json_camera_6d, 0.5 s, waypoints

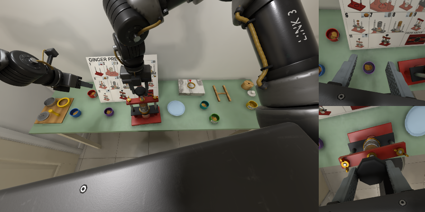R -88 -71 487, 0 52 85, 99 -9 6, 51. L -352 -100 496, 11 0 99, 98 19 -11, 53. Base. Camera 649, 0 -52 -85
{"right": {"position": [-0.088, -0.071, 0.487], "rotation": [-0.109, -0.849, 0.517, 0.994, -0.091, 0.060], "gripper": 0.051}, "left": {"position": [-0.352, -0.100, 0.496], "rotation": [0.185, -0.983, -0.020, 0.976, 0.186, -0.112], "gripper": 0.053}, "base": [0.000, 0.000, 0.000]}

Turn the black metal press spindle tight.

{"right": {"position": [-0.087, -0.071, 0.488], "rotation": [0.814, -0.494, 0.307, 0.581, 0.695, -0.423], "gripper": 0.047}, "left": {"position": [-0.351, -0.100, 0.496], "rotation": [0.185, -0.982, -0.019, 0.976, 0.186, -0.112], "gripper": 0.053}, "base": [0.000, 0.000, 0.000]}
